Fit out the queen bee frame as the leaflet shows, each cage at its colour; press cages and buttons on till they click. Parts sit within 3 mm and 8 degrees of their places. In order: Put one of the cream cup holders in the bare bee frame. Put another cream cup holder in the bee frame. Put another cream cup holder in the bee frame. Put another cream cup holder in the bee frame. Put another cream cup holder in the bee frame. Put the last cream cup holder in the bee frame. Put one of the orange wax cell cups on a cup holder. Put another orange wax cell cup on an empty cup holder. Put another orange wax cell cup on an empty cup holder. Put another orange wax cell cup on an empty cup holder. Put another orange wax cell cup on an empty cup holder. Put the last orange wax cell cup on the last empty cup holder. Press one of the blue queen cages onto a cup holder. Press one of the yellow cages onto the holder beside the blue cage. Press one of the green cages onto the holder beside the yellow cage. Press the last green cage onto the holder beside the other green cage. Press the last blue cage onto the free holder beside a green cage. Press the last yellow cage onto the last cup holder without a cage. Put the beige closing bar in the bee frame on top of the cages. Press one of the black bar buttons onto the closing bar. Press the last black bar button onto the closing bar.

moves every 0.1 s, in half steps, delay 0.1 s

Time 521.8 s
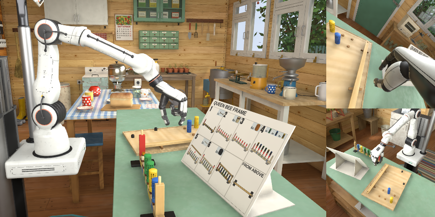C514 R516584550500600498600500501021t522537676i521597678m509562605r486557594l469556584e383487541

R533504602502502499500
R531506603
R532506600502502499500
R532506600502504499500
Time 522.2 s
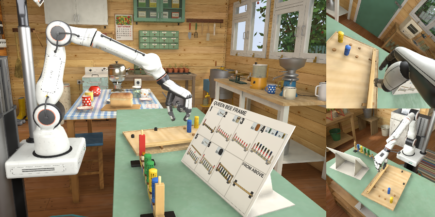C514 R523585572500600498600500499021t522537676i521597678m509562605r486557594l469556584e393488546

R531508599
R532510600502502499500
R532512600
R529516595502502499500
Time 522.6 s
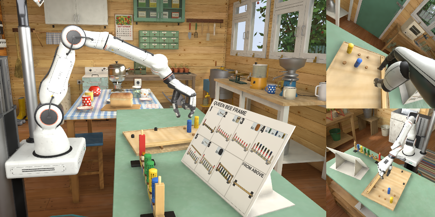C514 R530587594499600499600501497021t522537676i521597678m509562605r486557594l469556584e404493554

R527516589
R524518577
R518520559501502497500
R512520538
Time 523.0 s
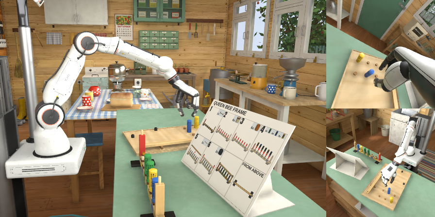C514 R536591610499600499600501495021t522537676i521597678m509562605r486557594l469556584e413498562

R504516521
R500510507
R498506504
R498502501502500499500
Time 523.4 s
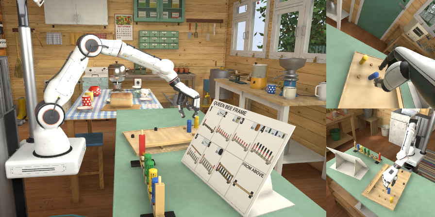C514 R537594613500600499600500495021t522537676i521597678m509562605r486557594l469556584e415500563

hold
hold
R501514502
R504528502500498500500
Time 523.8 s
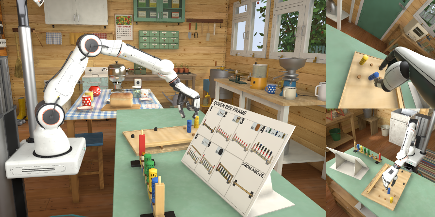C514 R537594613500600500600500495021t522537676i521597678m509562605r486557594l469556584e415500563

R503532501
R500526500502500499500
R498520501
R497516502500500500500
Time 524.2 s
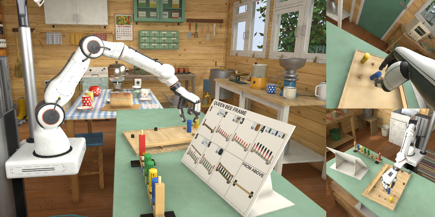C514 R538601613500600500600500496021t522537676i521597678m509562605r486557594l469556584e417501564

hold
hold
hold
R498500501t500503501i500495500
hold
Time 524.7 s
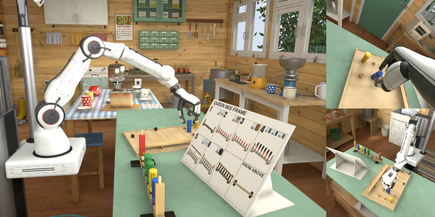C514 R538602613500600500600500496021t522537676i521597678m509562605r486557594l469556584e418502564

Rt499504500i500494500
Rt499506500i500494500
Rt500505500i501494500
R498500501500502500500t500505500i500494500
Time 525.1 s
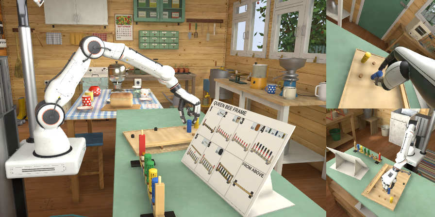C514 R538602613500600500600500496011t521543677i522589678m509562605r486557594l469556584e418502564

Rt500501499i500498499
R498498501t501507498i501493498m500500499r500500499l501500499
R497486502t501514496i502487496m500499495r500500496l501501496
R496474500t502519495i503483495
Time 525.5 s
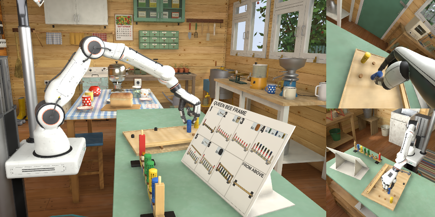C514 R538601613500600500600500495009t521544677i522587678m509562605r486557593l470556584e417501564

R492466486t502518495m500500495r500500496l501501496
R485464469m500500495r500500496l501501497
R474464448r500501496l501501497
R466468430m500500496r500501496l500501497
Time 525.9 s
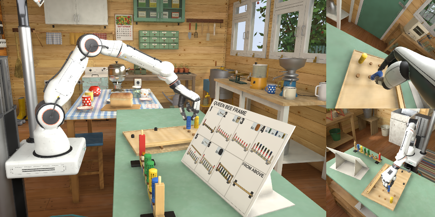C514 R536594608500600500600500495007t521546676i523586678m509562598r486557587l470557579e412497560

R460472414i502483494m500500496r500501496l500501497
R459476408
R457478404t503517495m500500496r500501496l500501497
R456480403
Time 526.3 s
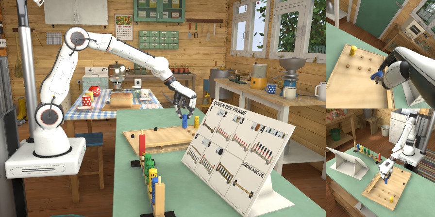C514 R528588589501600501600499495007t520545676i522586678m510562593r486558583l469559575e399490550

R457482404m500501497r500502498l500501498
R457484404
R458484406m499502498r499502499l500500499
R458486406
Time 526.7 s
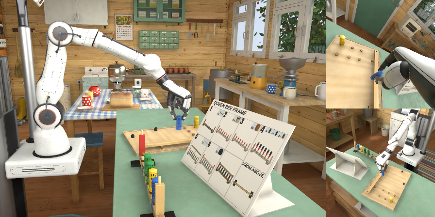C514 R519584568501600501600499495007t521545676i522586678m510563590r486560580l469560573e387487543

R458488402
R456488403
R457488404497500502500
R457490404
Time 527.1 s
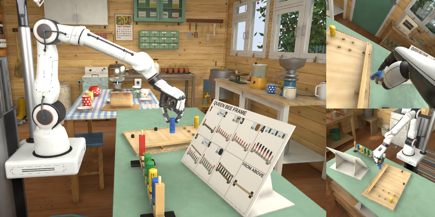C514 R510582546501600501600499495008t521545676i522586678m509564589r485560580l469560572e376486541

R458492402
R458492402
R455494401
R456494403
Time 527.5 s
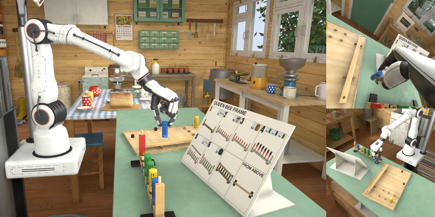C514 R502580524501600501600499495008t521545676i522586678m509564589r485560580l469560572e369486542

R457498404
R458500402
R458502406
R461506411
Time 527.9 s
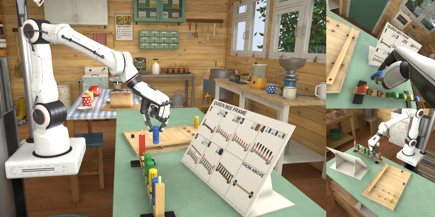C514 R493579503501600501600499495008t521545676i522586678m509564589r485560580l469560572e369486543

R464510423t504518495i502484495r500501499
R473514441
R481516462
R488516481
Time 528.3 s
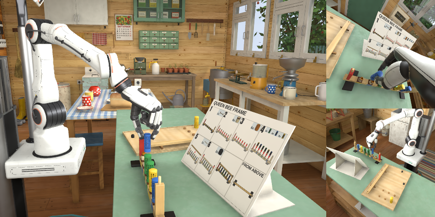C514 R486582487500600500600500495008t521546676i522586678m509564589r486561579l469560572e372486541

R494510494
R497506499
R498502501498500501500
hold
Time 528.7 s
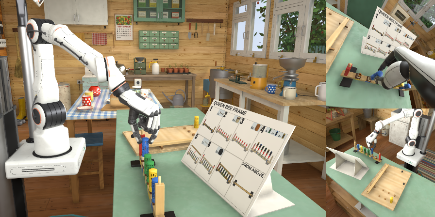C514 R486584485500600500600500495008t521546676i522586678m509564589r486561579l469560572e373486541

hold
R497510502499500498500
R497518502500498496500
R497522502
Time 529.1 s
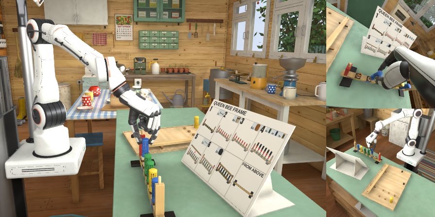C514 R486585485500600499600500496008t521546676i522586678m509564589r486561579l469560572e373486541

R497518502
R497516502
R498514501
R498508501
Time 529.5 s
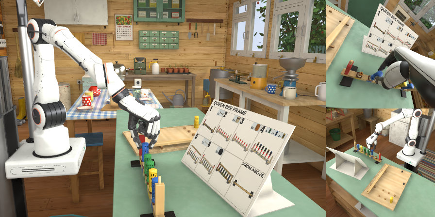C514 R486590486501600500600499496008t521546676i522586678m509564589r486561579l469560572e374486540

hold
hold
R498508504
R498516504
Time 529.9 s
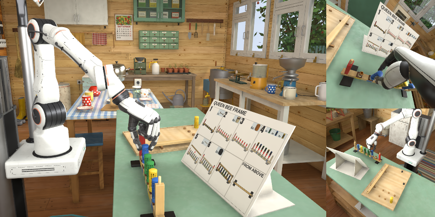C514 R486590485501600499600499496008t521546676i522586678m509564589r486561579l469560572e375486540

R498518501
R498516501
R497512502
R497508502
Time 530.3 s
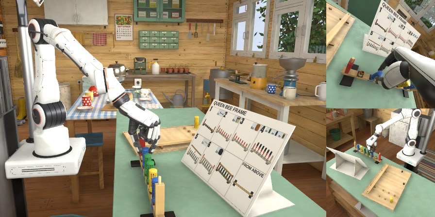C514 R486594486501600500600499496008t522546676i522586678m509564589r486561579l469560572e376486539

hold
hold
R497500502
R497496502
hold
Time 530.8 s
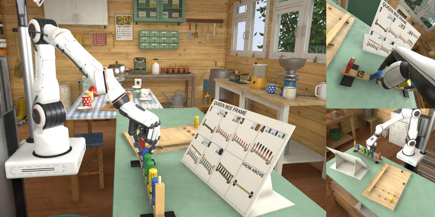C514 R486594486501600500600499496008t522546676i522586678m509564589r486561579l469560572e376486539

hold
Rt501509498i501492498
Rt500499500i500499500
R497498499500502500500i500501500
Rt500498500i500501500
Rt500498500i500502500
R497496502t500498500i500502500
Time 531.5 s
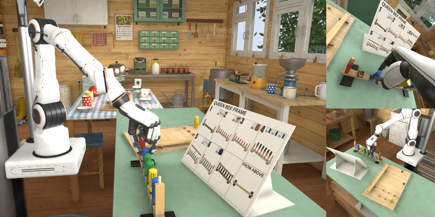C514 R486594485501600500600499495011t522543677i522588679m509564589r486561579l469560572e376486539

R498484504t500493500i499508499m500499506r500498505l501498504
R501472509500498500500t500494500l500498504
R509464525t500496500m500498511r500498510l501497508
R517462546i500501500m500500506r500498507l500499505
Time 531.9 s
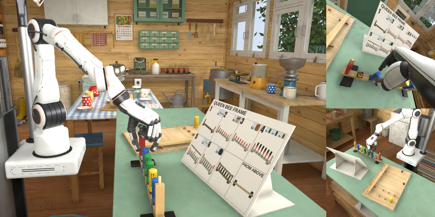C514 R486590487501600500600499496021t521537677i521596678m509563595r486559584l469558576e373486540

R528464567m500502505r500500505l501500504
R534470585500498500500m500500503r500500503l501500502
R538474594500496500500m500500503r500500503l501500502
R539480596m500500503l500500502
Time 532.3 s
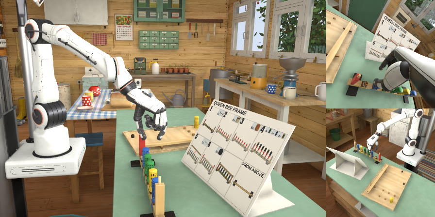C514 R493582502501600499600499497021t521537677i522597678m509562601r486558591l469556582e369486542

R540484598502498499500m500500503r500499502l500500502
R541486599502496499500
R541490599m500499502l501499501
R541494599502498499500l501499501
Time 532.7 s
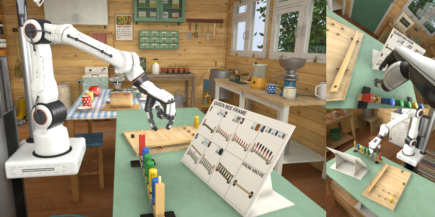C514 R502579523500600499600500499021t521537677i522597678m509562604r486557594l469556584e371486541

R541494599502498499500
R541494599503496498500
R539498601
R539500601502498499500
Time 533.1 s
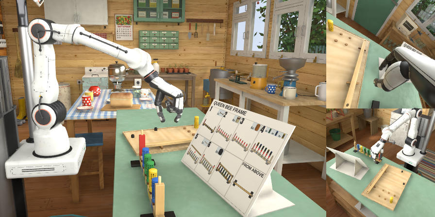C514 R511578544500600499600500501021t521537677i522597678m509561605r486557594l470555584e378486541

R541500599501498497500
R542502601501496497500
R540502598502496499500
R541504599
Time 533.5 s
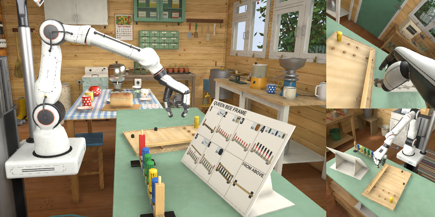C514 R520578566500600499600500503021t521537677i522597678m509561605r486557594l470555584e389488544

R540506598502498499500
R540506598
R539508596503496498500
R540510598
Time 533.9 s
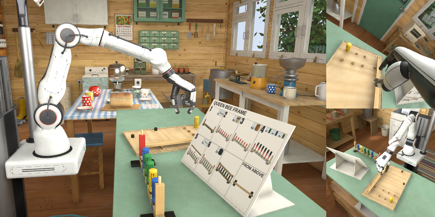C514 R529579587500600499600501504021t521537677i522597678m509561605r486557594l470555584e402491551

R539512596502498499500
R539512596501498497500
R540516595501498497500
R540518598502496499500
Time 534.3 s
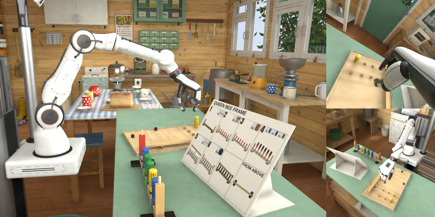C514 R538582608500600499600501506021t521537677i522597678m509561605r486557594l470555584e414499561

R538524592
R534528585
R526532569502498496500
R521532553
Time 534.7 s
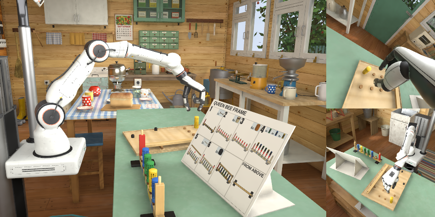C514 R546587628499600499600501507021t521537677i522597678m509561605r486557594l470555584e425510571

R512526528
R504522514
R500514504
R498506501
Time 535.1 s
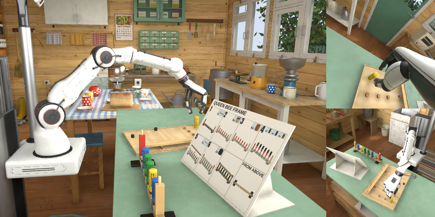C514 R549593634500600500600500508021t521537677i522597678m509561605r486557594l470555584e428513574

hold
hold
R501514502
R504528502
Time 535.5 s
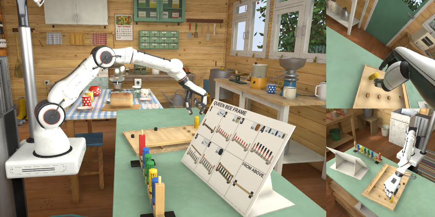C514 R549594634500600500600500508021t521537677i522597678m509561605r486557594l470555584e428513574

R503534501
R500528500500498500500
R498522501
R497516502
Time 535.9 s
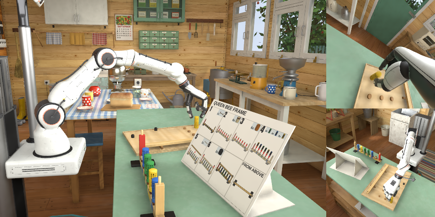C514 R550600633500600500600500509021t521537677i522597678m509561605r486557594l470555584e430515574

hold
hold
hold
R498500501t500505500i500496500
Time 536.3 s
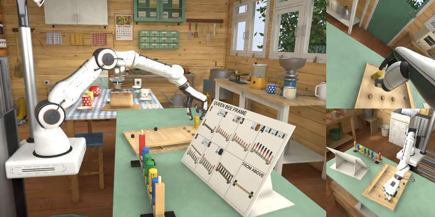C514 R550602634500600500600500509021t521537677i522597678m509561605r486557594l470555584e430515574

hold
R498500501500502500500t500505500i500496500
Rt500504500i500496500
Rt500504500i500496500
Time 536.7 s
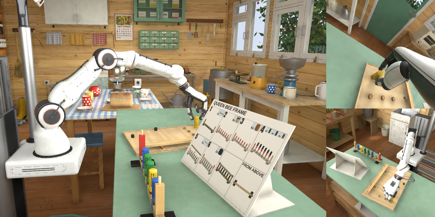C514 R550602634500600500600500508013t522543677i522592678m509561605r486557594l470555584e430515574

Rt500504500i500496500
Rt500504500i500496500
R497496502t499500500i499500500
R497486502t500505498i500494498m500501499r500500499l500500499
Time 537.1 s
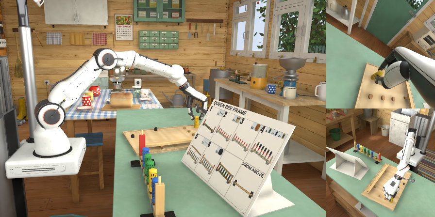C514 R550601634500600500600500508009t522545677i522590678m509561605r486557594l470555584e430515574

R497472499t501511497i502489497m500500496r500500496l501500496
R490460487t501516495i502485495m500499495
R482452471i502486496m500500495r500500496l501501496
R470452448t501515496i502485496m500500495r500500496l501501496
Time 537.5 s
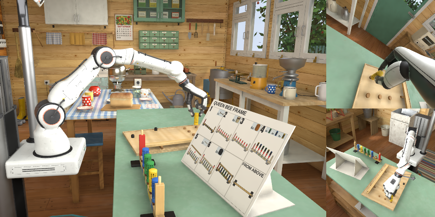C514 R549594631500600500600500508006t522547676i522588677m509561600r486557590l470556580e427511572

R460456428t501516495i502484495m500500496r500500496
R456464414m500500496r500501496l500501497
R455470408m500500496r500501496l500501497
R456474403m500500496r500501496l500501497
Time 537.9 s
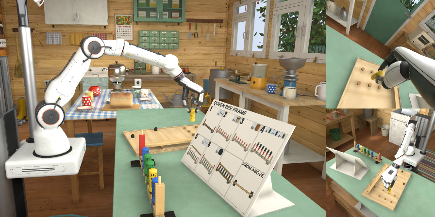C514 R540585613501600501600499508006t522547676i522588678m510562595r486557585l470557576e415499561

R457476404m500500496r499501496l500501497
R458480402m500501496
R459484401r499502498l500501498
R459486401m499502498l500501499
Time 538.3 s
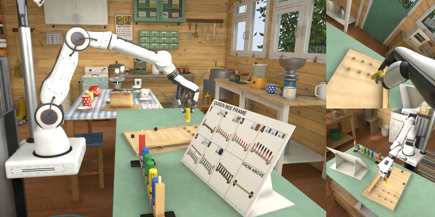C514 R532581591501600501600499508007t522547676i522588678m510563590r486558581l469559573e402491551

R459486401
R460486398r500502499
R461488399497500502500
R460490402
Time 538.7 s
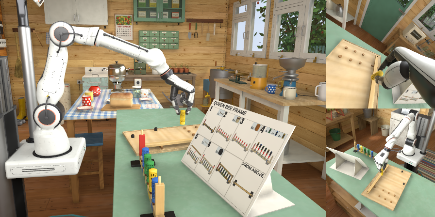C514 R523578569501600501600499508007t522547676i522588678m509564589r486560580l469559572e390488544

R458492402
R455492401
R452494400
R451496403
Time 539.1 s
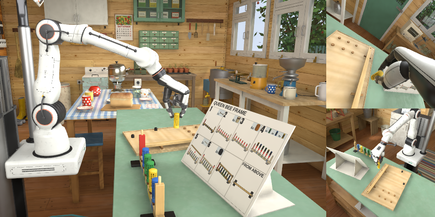C514 R514576547501600500600499508007t522547676i522588678m509564589r486561580l469559572e380486541

R450498404
R445498405
R443500408
R438504409
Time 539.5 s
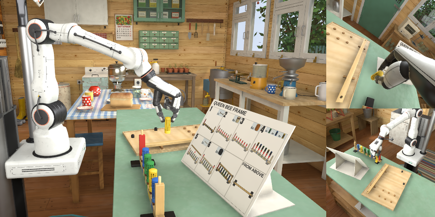C514 R503576526501600500600499508007t522547676i522588678m509564589r486561580l469559572e371486541

R435508411
R434510416
R434514424
R443520439
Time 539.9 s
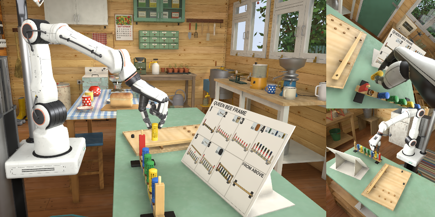C514 R490578508501600500600499508007t522547676i522588678m509564589r486561580l469559572e366486544

R455524455
R471524473
R483522487
R492514495
